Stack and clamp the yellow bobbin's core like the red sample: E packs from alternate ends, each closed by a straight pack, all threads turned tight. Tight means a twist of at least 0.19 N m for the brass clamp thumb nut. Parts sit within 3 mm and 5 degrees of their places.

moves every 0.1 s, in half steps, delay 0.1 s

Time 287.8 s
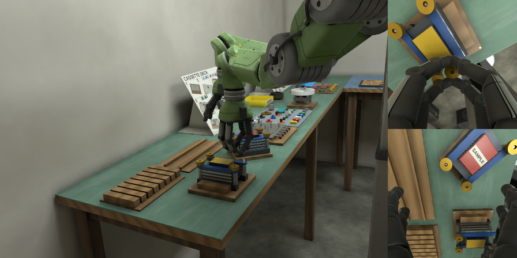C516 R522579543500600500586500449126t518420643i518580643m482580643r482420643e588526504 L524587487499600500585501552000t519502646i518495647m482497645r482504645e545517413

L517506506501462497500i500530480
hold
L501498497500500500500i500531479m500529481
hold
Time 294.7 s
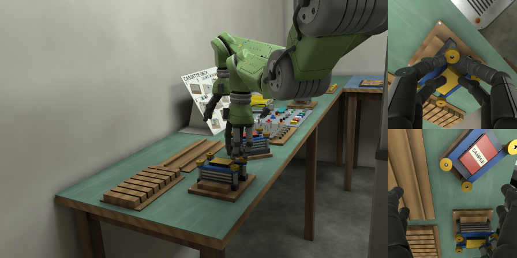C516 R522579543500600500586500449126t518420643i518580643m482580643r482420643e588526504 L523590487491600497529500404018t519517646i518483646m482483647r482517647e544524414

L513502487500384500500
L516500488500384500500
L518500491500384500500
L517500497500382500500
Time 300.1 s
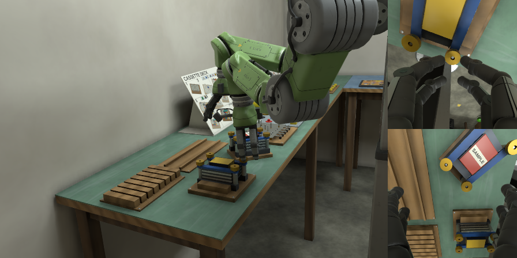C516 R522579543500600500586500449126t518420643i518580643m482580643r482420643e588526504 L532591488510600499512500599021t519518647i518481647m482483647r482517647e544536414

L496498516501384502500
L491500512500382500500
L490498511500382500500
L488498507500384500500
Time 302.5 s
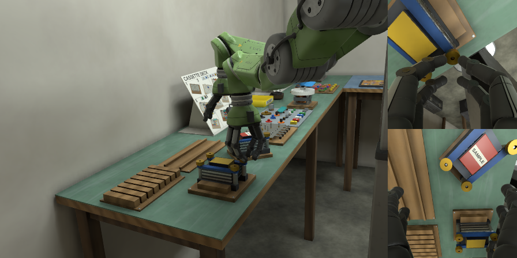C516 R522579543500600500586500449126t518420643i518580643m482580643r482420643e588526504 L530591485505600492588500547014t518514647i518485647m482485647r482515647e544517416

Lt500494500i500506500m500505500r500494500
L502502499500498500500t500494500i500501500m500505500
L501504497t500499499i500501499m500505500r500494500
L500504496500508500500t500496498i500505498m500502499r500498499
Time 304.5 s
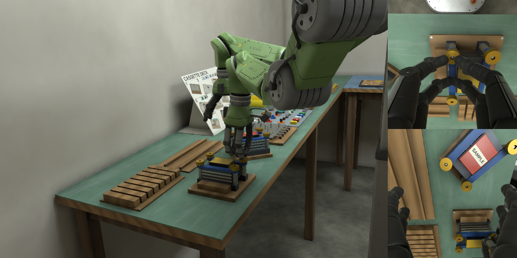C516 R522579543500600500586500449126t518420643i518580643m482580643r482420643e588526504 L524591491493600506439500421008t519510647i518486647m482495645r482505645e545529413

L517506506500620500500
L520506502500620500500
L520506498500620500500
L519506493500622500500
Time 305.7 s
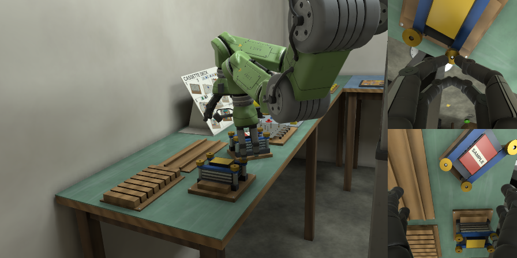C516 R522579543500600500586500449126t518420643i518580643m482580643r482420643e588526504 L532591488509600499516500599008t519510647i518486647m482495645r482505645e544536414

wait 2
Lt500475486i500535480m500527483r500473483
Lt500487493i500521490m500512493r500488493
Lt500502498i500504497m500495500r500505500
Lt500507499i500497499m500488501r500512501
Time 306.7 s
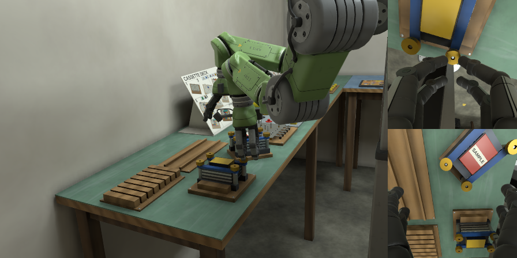C516 R522579543500600500586500449126t518420643i518580643m482580643r482420643e588526504 L532592487509600497527500596016t518517646i518485646m482484647r482516646e544536414

L501498497t500498500
L499488498i500499500
L498484504500474500500i500501500
L497488514500426500500i500502500
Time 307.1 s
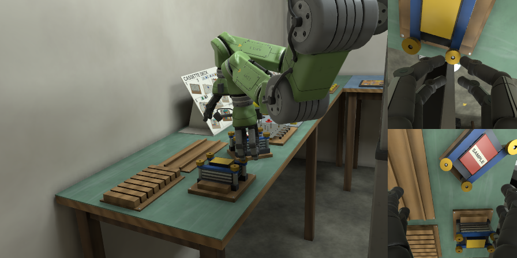C516 R522579543500600500586500449126t518420643i518580643m482580643r482420643e588526504 L532591487509600497527500596021t518518647i518481647m482483647r482517646e544536415

L491494520500394500500
L480496526501386502500
L468498528500384500500
L460500531500382500500
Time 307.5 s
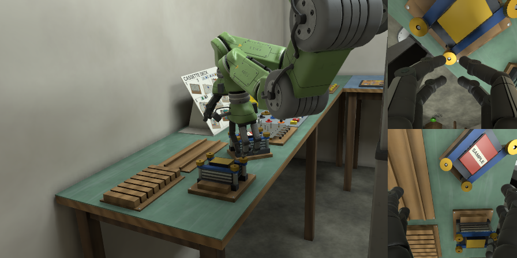C516 R522579543500600500586500449126t518420643i518580643m482580643r482420643e588526504 L529589492509600504459500591018t518517647i518483647m482483647r482517646e544533415

L453500531500382500500
L446498530501384502500
L444500527499384503500
L443498525501384502500
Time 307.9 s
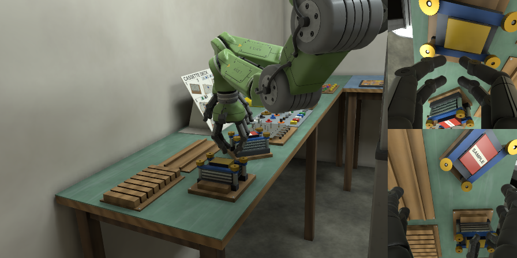C516 R522579543500600500586500449126t518420643i518580643m482580643r482420643e588526504 L518589499503600509403501526018t518517647i518483647m482483647r482517646e542531421

L446498519501382502500
L449498512500382500500
L456498508500384500500
L463498501501384502500
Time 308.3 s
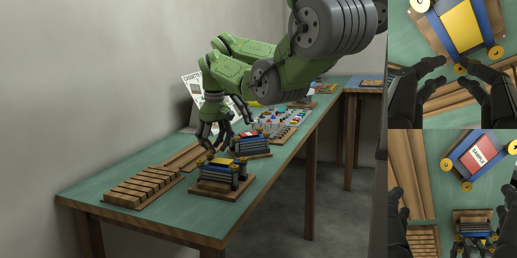C516 R522579543500600500586500449126t518420643i518580643m482580643r482420643e588526504 L506589503495600507419500441018t518517647i518483647m482483647r482517646e539529428

L474498495501384502500
L485500490501384502500
L495502487499382503500
L502506485500382500500e496490509
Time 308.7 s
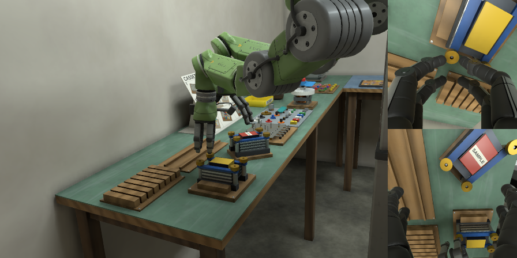C516 R522579543500600500586500449126t518420643i518580643m482580643r482420643e588526504 L499589503491600501495500400018t518517647i518483647m482483647r482517646e537525432

L509508483500384500500
L511506484500384500500
L513502487500382500500
L517500490500382500500
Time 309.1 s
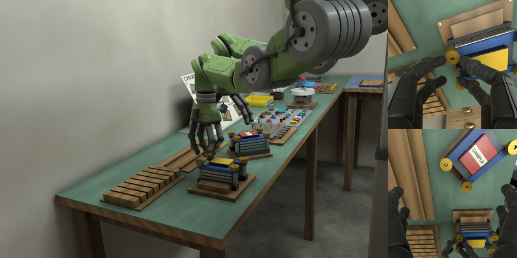C516 R522579543500600500586500449126t518420643i518580643m482580643r482420643e588526504 L500591500494600493574500433018t518517647i518483647m482483647r482517646e536522434

L519500493500382500500
L519500496500382500500
L517500501500382500500t500495500i500505500m500506500r500496500
L516502507500384500500
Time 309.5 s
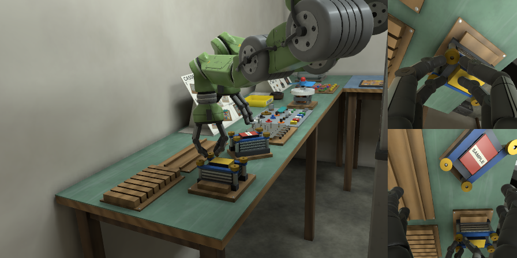C516 R522579543500600500586500449126t518420643i518580643m482580643r482420643e588526504 L504591498502600491599500516018t518517647i518483647m482483647r482517646e535517435

L511502507500410500500t500495500i500505500m500506500r500496500
L507502500500456500500t500495500i500506500m500506500r500496500
L505502497t500495500m500506499r500496500
Lt500497500i500506499m500506499r500496500
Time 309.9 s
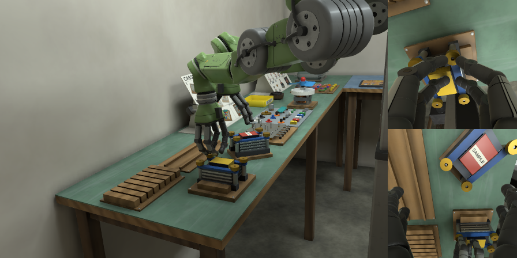C516 R522579543500600500586500449126t518420643i518580643m482580643r482420643e588526504 L506591500507600494570500571009t518511647i518486647m482490647r482513646e535514435

Lt500500499i500507499r500496500
L501506495498528501500i500508499m500503500r500496500
L494506490500574500500i500503499r500495500
L489506490499604498500t500495498i500508497m500505498r500495498
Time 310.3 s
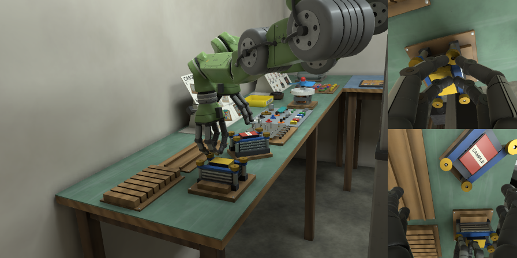C516 R522579543500600500586500449126t518420643i518580643m482580643r482420643e588526504 L506591499505600493575501566009t518512647i518487648m482494646r482509647e535514435

L487508494499614498500t500485494i500521490m500518490r500482491
L486506497499618498500t500477488i500533481m500530480r500471481
L487506501499618498500t500474485i500537477m500532477r500468478
L488506503498616501500m500531478r500469479
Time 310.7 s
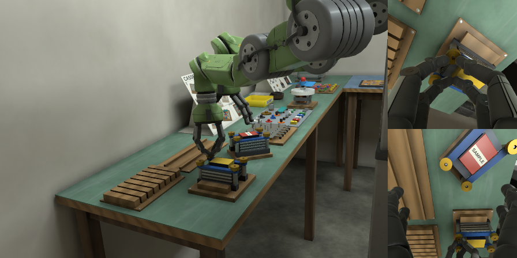C516 R522579543500600500586500449126t518420643i518580643m482580643r482420643e588526504 L503591498499600491600500492008t518512647i518487647m482496646r482506646e535517435

L490506506498616501500m500531479
L492506510497618499500
L495506510499618498500
L497506511500616500500
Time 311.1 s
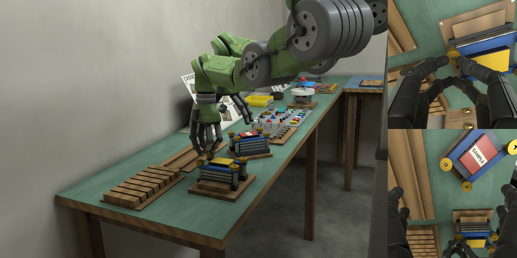C516 R522579543500600500586500449126t518420643i518580643m482580643r482420643e588526504 L499591500492600495559500419008t518512647i518487647m482496645r482506645e536521434

L501506513498616501500
L504506514498618501500
L507506512498618501500
L511506510500616500500
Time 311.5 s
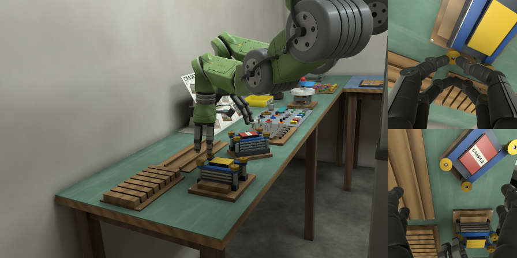C516 R522579543500600500586500449126t518420643i518580643m482580643r482420643e588526504 L499591504491600503477501403008t518512647i518488647m482496645r482506645e536525432

L512506509500616500500
L515506505498616501500
L516506504499616503500
L518506499501618502500
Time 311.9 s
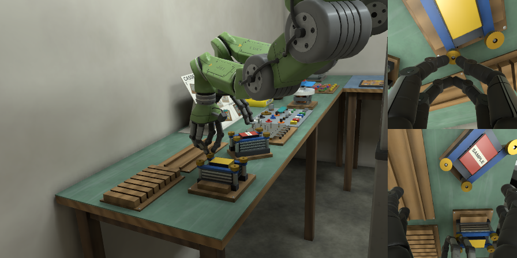C516 R522579543500600500586500449126t518420643i518580643m482580643r482420643e588526504 L501591507496600508411501454008t518512647i518487647m482496645r482506645e536527432

L519506496500618500500
L516506492500616500500
L515506491500616500500
L513506487500616500500
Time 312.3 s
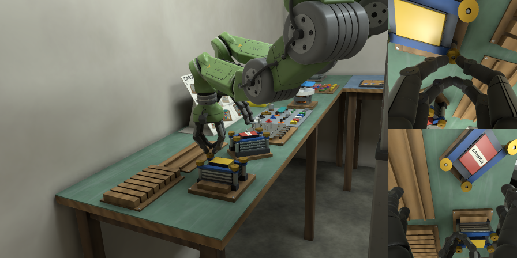C516 R522579543500600500586500449126t518420643i518580643m482580643r482420643e588526504 L505591507504600508407501538008t518512647i518487647m482496645r482506645e536529432

L511506484502618499500
L509506483502618499500
L506506483500618500500
L502506485500592500500
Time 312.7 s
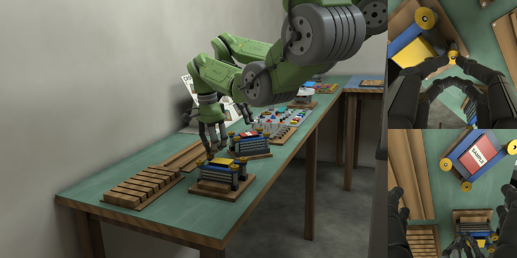C516 R522579543500600500586500449126t518420643i518580643m482580643r482420643e588526504 L508591504509600503468501595008t519512647i518487647m482496645r482506645e535531433

L502506492502546499500
hold
hold
Lt500475486r500470480
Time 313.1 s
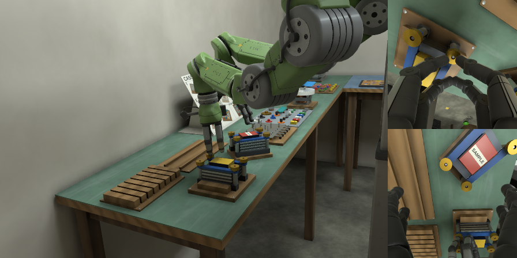C516 R522579543500600500586500449126t518420643i518580643m482580643r482420643e588526504 L508591502509600499508500600008t519512647i518487647m482496645r482506645e535532434

Lt500481491i500528485m500521487r500478487
Lt500494497i500511495m500502497r500496497
Lt499504500i500497499m500488501r500509501
Lt499506500i500496499m500487501r500511501
Lt499507501i500495500
Lt500507501i500495501
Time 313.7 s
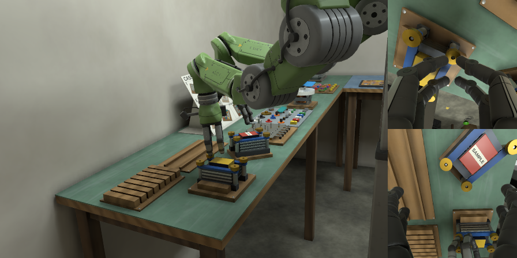C516 R522579543500600500586500449126t518420643i518580643m482580643r482420643e588526504 L508591502510600499508500600012t518514646i518486646m482486646r482514646e535532434

Li500495501
L501502497500494500500t501500500i500495501
L499498503500452500500t500498500
L497492511500408500500i500497501
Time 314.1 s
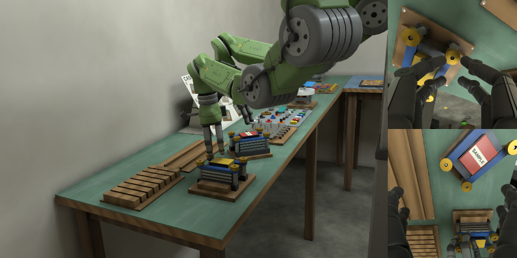C516 R522579543500600500586500449126t518420643i518580643m482580643r482420643e588526504 L508592503510600500501500600021t519519647i518482646m482483646r482517646e535532434

L495492515501388502500i500501500
L494496513501384502500i500502500
L492500510500384500500
L488500507500384500500
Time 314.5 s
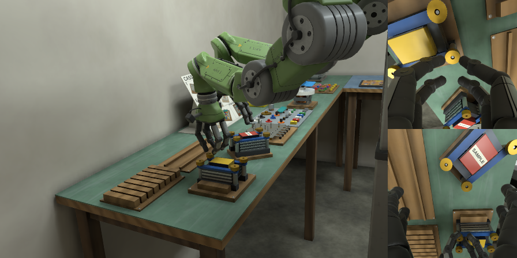C516 R522579543500600500586500449126t518420643i518580643m482580643r482420643e588526504 L506591506506600507426500567019t518517647i518482646m482483646r482517646e536530432

L484500505500384500500
L483498503500384500500
L485500498500382500500
L484498493501382502500
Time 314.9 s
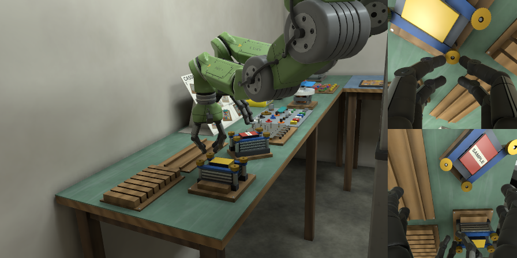C516 R522579543500600500586500449126t518420643i518580643m482580643r482420643e588526504 L503591507499600509401500486018t518517647i518483646m482483646r482517646e536528432

L487498489501384502500
L490500487500384500500
L492500484500382500500
L494498483500382500500
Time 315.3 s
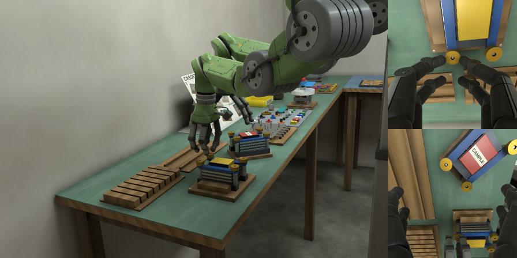C516 R522579543500600500586500449126t518420643i518580643m482580643r482420643e588526504 L499591505492600505449500414018t518517647i518483646m482483646r482517646e537525432

L498498480500384500500
L503500482500384500500
L506500483500382500500
L509498483500384500500e496490509
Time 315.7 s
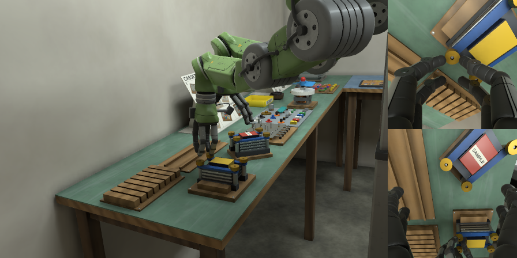C516 R522579543500600500586500449126t518420643i518580643m482580643r482420643e588526504 L499591501491600497534500406018t518517647i518483646m482483646r482517646e536521433

L512500486500384500500e497498507
L514500489500382500500e497496507
L516500492500382500500e497498507
L517502494500384500500t500497500i500502500m500502500r500497500e496498505
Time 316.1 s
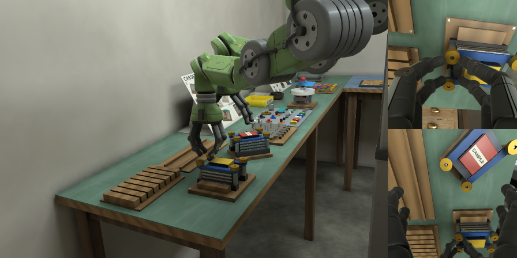C516 R522579543500600500586500449126t518420643i518580643m482580643r482420643e588526504 L502591498497600491595500468018t518517647i518483646m482483646r482517646e536520434

L518502499500384500500t500495500i500505500m500504500r500495500e498502504
L517500501500390500500t500495500m500504500e498498504
L512500500500432500500t500495500i500505500m500504500r500495500
L504502500500476500500t500495500i500502500m500504500r500495500
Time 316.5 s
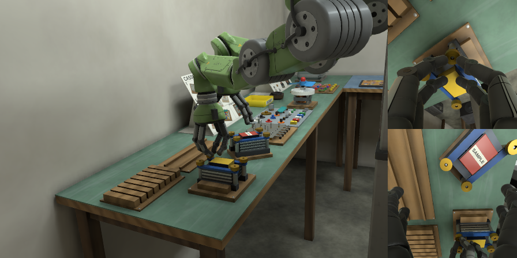C516 R522579543500600500586500449126t518420643i518580643m482580643r482420643e588526504 L505591499504600492589500546010t518512647i518486647m482486646r482513647e535519435

Lt500495500i500500499m500504500r500495500
Lt500500499m500504500r500495500
L500504496498508501500t500500499m500505500r500495500
L493508492498548501500m500505500r500496500
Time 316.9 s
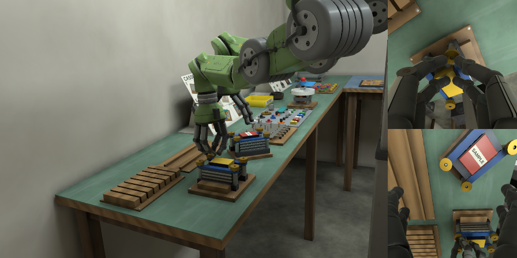C516 R522579543500600500586500449126t518420643i518580643m482580643r482420643e588526504 L506591499505600492587500550009t518510647i518485646m482490646r482508647e535519435

L489514490500590500500i500499500m500505500
L487514489500608500500t500495498i500507497m500507496r500492496
L486514492497612499500t500485493i500522490m500521487r500477486
L485514495496614500500t499476486i500535480m500533476r500465475
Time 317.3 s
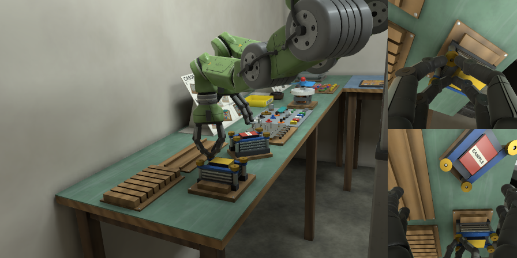C516 R522579543500600500586500449126t518420643i518580643m482580643r482420643e588526504 L503592499499600492599500488009t519510646i518485646m482494646r482506647e536521434

L485512498497614502500t499474485i500538477m500535475r500464474
Re500498500 L485512502498614501500m500534476e505530492
L487512505497614502500
L491512508497614502500
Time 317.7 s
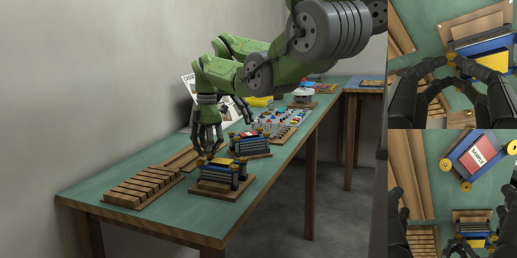C516 R522579543500600500586500449126t518420643i518580643m482580643r482420643e588526504 L500592500493600496557501418009t520510645i518485646m482495645r482504645e536526433

L493512511498614501500
L497514514499614503500
L500514512499606503500
L502514508499568503500
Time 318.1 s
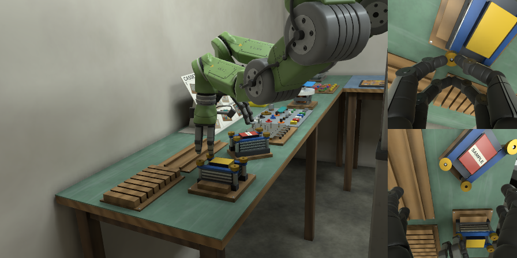C516 R522579543500600500586500449126t518420643i518580643m482580643r482420643e588526504 L499592503491600503478501402009t521510645i518485646m482495645r482504645e537529432

hold
L500514500
hold
L500514500500508500500
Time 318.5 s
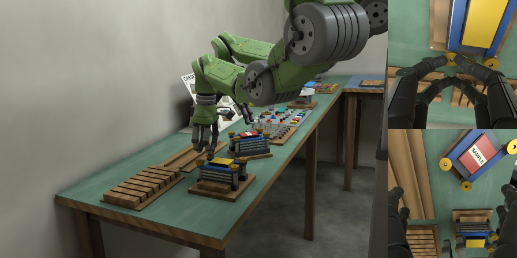C516 R522579543500600500586500449126t518420643i518580643m482580643r482420643e588526504 L499592504492600504460500408009t521510645i518485646m482495645r482504645e537530432

L502514503500534500500
L504512507501556502500
L503512505501544502500
hold
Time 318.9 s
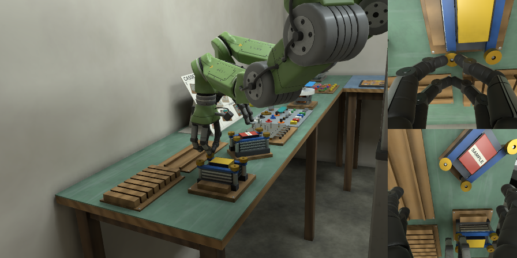C516 R522579543500600500586500449126t518420643i518580643m482580643r482420643e588526504 L500592505493600506439500421008t522510645i518485646m482495645r482504645e536531432

L500512500501506502500
hold
L500512500501506502500
L502512503501526502500
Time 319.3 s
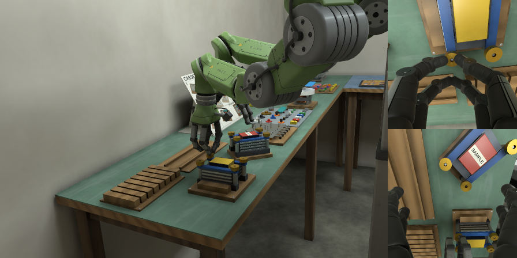C516 R522579543500600500586500449126t518420643i518580643m482580643r482420643e588526504 L500592505493600506436500423008t522510645i518485646m482495645r482504645e536531432

L505512504501544502500
L505512504501534502500
hold
hold
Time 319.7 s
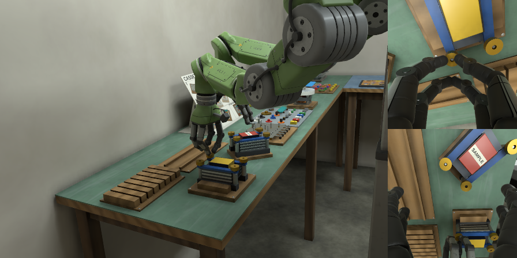C516 R522579543500600500586500449126t518420643i518580643m482580643r482420643e588526504 L501592506494600507422500437008t522510645i518486646m482495645r482504645e537532432

L505514504502534499500
L509514504502566499500
L512512504501576502500
L512512504501572502500
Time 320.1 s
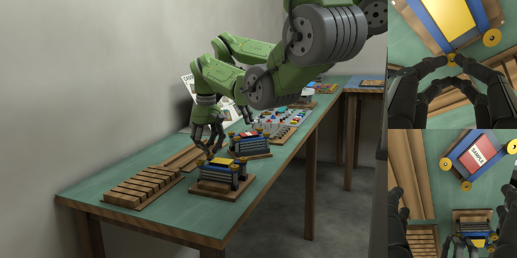C516 R522579543500600500586500449126t518420643i518580643m482580643r482420643e588526504 L502592506497600508407500463008t522510645i518485646m482495645r482504645e536532432

L508512505502548499500
L504512507503520498500
hold
hold
